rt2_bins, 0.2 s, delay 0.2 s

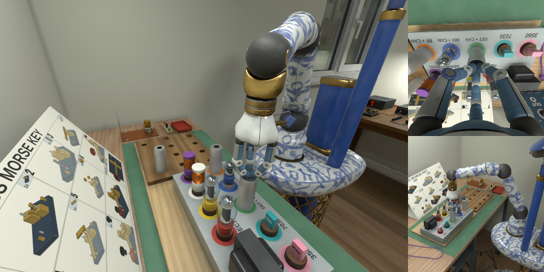R 463 247 170, 0 -1 -100, 49 87 -1, 0, tips 0 -7 147, 6 4 148, -6 4 147. Base. Camera 704 531 434, -36 -83 -44, -92 39 1

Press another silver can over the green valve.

0 128 128 122 128 128 128 148 128 140 115 116 121 106 140 121 106 128 128 128
